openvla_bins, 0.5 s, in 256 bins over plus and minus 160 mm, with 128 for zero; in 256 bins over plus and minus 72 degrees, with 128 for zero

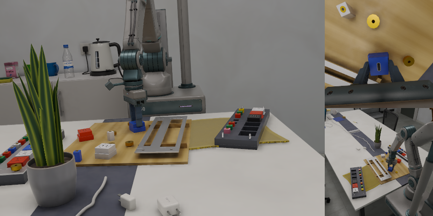R -94 50 1234, 7 97 22, -43 -17 89, 41. Base. Camera 355, -7 -97 -22

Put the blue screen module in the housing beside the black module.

179 88 107 127 117 125 72 128 128 128
